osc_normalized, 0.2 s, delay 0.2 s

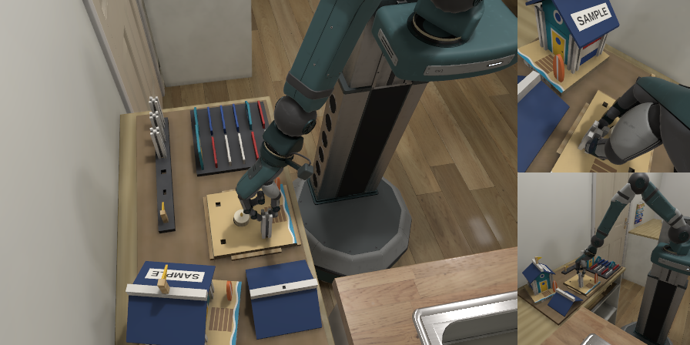R 349 -448 993, 31 23 -92, -4 -97 -25, 7, tips 15 31 125, 15 62 125, 6 44 67. Base. Camera 733 -542 1741, -54 11 -83, 19 98 1

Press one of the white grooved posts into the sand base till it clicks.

[-0.001, 0.000, -0.038, 0.000, 0.000, 0.000, 1.00, 0.000, 0.000, 0.000, -0.001, -0.007, -0.001, 0.000, -0.002, -0.009, 0.000, 0.000, 0.000]
